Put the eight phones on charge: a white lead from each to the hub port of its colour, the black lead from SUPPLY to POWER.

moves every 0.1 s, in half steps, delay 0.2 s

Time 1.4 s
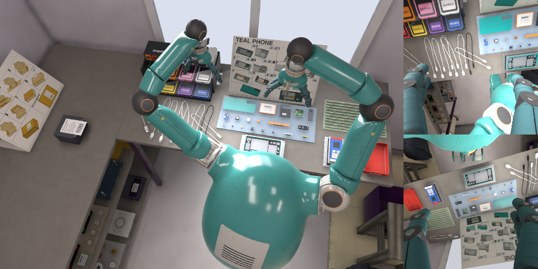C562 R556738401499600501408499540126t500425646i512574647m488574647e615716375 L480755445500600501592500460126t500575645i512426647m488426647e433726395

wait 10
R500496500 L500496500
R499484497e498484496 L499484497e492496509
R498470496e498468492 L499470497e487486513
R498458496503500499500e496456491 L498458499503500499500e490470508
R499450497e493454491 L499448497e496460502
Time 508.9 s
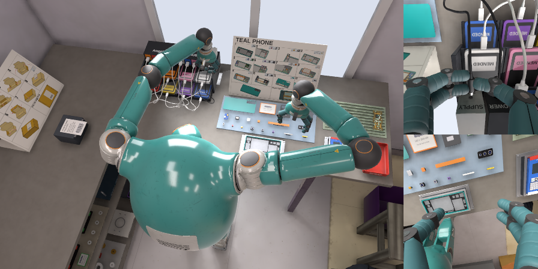C562 R570794406500600500592500462085t500449646i512550647m488550647e600722339 L481807495501600504404500528003t500511629i512491630m488491630e427747439

L498500511
L501500514
L501500517
L499500521
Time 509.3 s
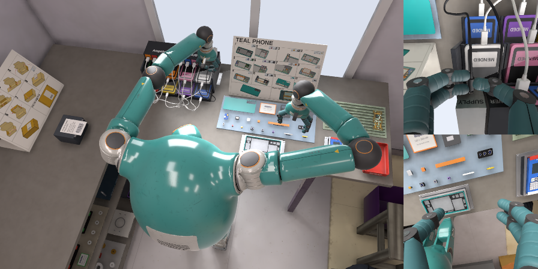C562 R570793406500600500592500462085t500449646i512550647m488550647e600722339 L482807497501600504404500528003t500511629i512491630m488491631e432747438

L498500520
L497500517
hold
hold
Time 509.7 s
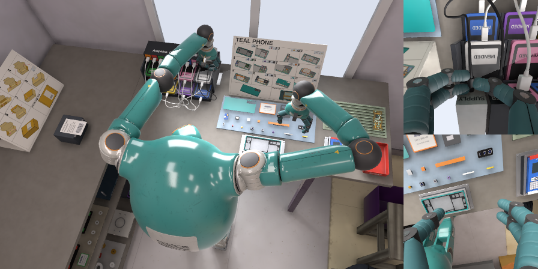C562 R570793406500600500592500462085t500449646i512550647m488550647e600722339 L482807498501600503404500529003t500511629i512491630m488491631e441747434

hold
L499500509t500491494i500508496
L499500502t500494496i500505497m500505497
L498500499t500500499i500498499m500498499
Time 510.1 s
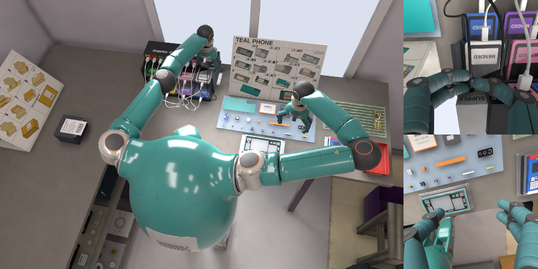C562 R570793406500600500592500462085t500449646i512550647m488550647e600722339 L482807498501600503404500529002t500511629i512491630m488492630e443747433

L499498497t500505500i500494500m500493500
L497482493t500505501i500493501m500493501
L496464488t500505501i500494501m500493501
L486448473i500497500
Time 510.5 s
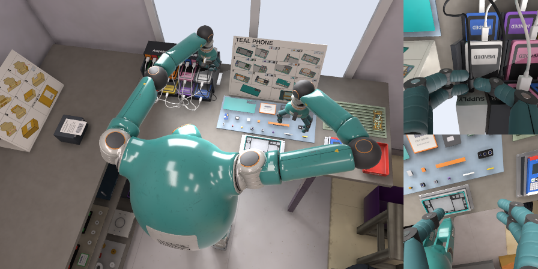C562 R570794407500600500592500462085t500449646i512550647m488550647e600722340 L482806497501600504404500528008t500514629i512488630m488489630e435747437

L473438456t500501500i500499500m500499500
L454438445498498499500
L438446435496496500500
L422460432
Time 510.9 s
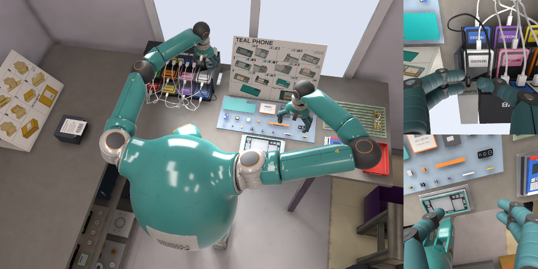C562 R570793406500600500592500462085t500449646i512550647m488550647e600722339 L478794490501600505404500528016t500517630i512484630m488484631e422742441

L412474436496496500500
L407484442495496501500
L406488444495496501500
L404488443495496501500
